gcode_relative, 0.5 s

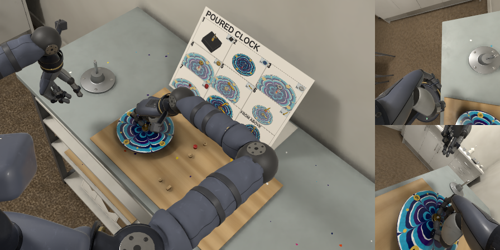R 583 -180 38, 1 2 -100, 47 88 3, 8, tips 17 31 106, 18 63 108, 7 45 63, -10 41 57, -22 42 52. L 598 37 147, -5 -57 -82, -7 -81 58, 32, tips 15 -23 124, 24 -70 125, 6 -70 125, -10 -41 66, -22 -39 60. Base. Camera -191 -281 1112, 60 -2 -80, 5 -100 6

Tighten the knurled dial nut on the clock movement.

T1 G91 G1 X-1.8 Y-0.2 Z-0.9 A0.0 B-0.1 C-26.0 S0.0
T1 M100 (ring) -0.9 0.7 -0.8
T2 G91 G1 X0.0 Y0.0 Z0.0 A0.0 B0.0 C0.0 S32.3
